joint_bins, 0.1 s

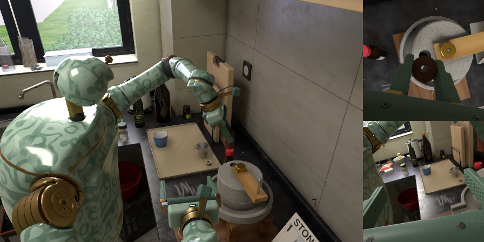R joints 41 48 -16 121 -70 78 -71, 387 -121 363, -15 99 -7, 99 15 -1, 110. L joints 123 37 -92 110 -125 100 35, 531 123 349, 46 -7 -88, -16 -99 -1, 29. Torso joints 279. Base. Camera 400 -670 863, -3 87 -49, 100 2 -3

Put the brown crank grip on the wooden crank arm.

128 128 128 128 128 128 128 255 128 111 130 111 131 126 120 0 128 128 128 128
